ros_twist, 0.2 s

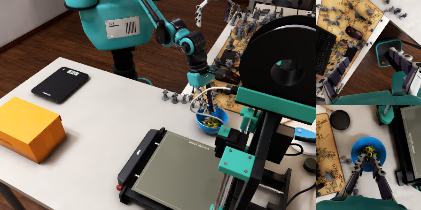R 763 172 86, 36 18 -91, 35 -94 -4, 20. L 472 311 269, 0 0 -100, 0 -100 0, 116. Camera 1365 -226 759, -69 23 -68, 32 95 0

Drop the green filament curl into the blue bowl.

right_twist: {linear: {x: 0.000, y: 0.000, z: 0.000}, angular: {x: 0.00, y: 0.00, z: 0.00}}
right_gripper: {position: 0.052}
left_twist: {linear: {x: 0.000, y: 0.000, z: 0.000}, angular: {x: 0.00, y: 0.00, z: 0.00}}
left_gripper: {position: 0.116}
